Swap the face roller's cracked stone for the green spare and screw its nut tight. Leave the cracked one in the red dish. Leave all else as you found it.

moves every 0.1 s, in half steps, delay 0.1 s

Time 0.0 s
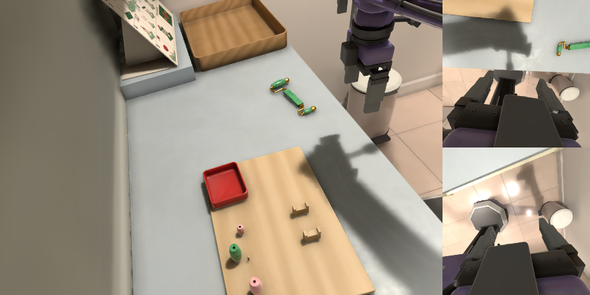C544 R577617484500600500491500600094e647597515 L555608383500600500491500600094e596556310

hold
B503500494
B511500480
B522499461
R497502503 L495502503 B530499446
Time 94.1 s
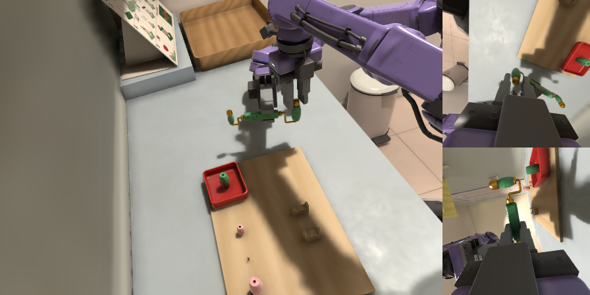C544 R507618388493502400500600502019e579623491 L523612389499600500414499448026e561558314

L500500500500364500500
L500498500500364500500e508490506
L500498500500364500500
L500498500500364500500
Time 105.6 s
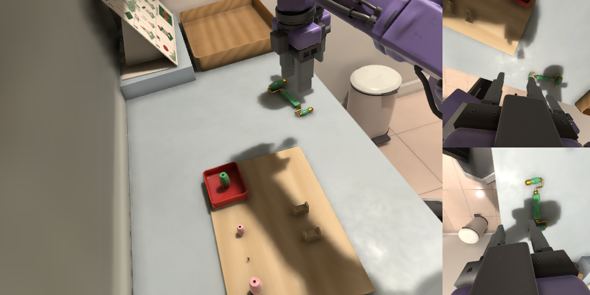C544 R541620441502600502408502461052e589592503 L523598389500600501460499592050e563554316

hold
hold
hold
hold
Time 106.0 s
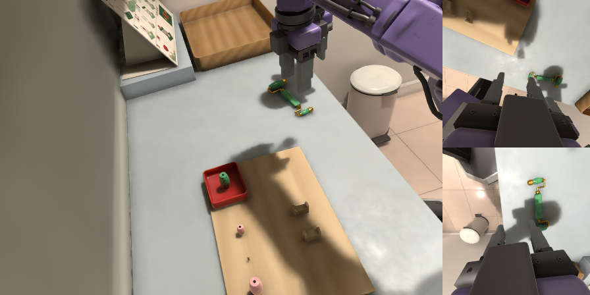C544 R541620441502600502408503461052e589592503 L523598389500600501460499592050e563554316

hold
hold
hold
hold
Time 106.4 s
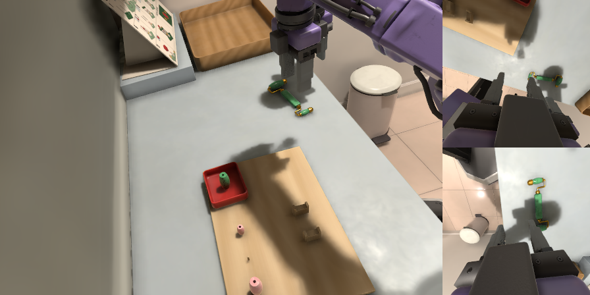C544 R541620441502600502408503461052e589592503 L523598389500600501460499592050e563554316

done
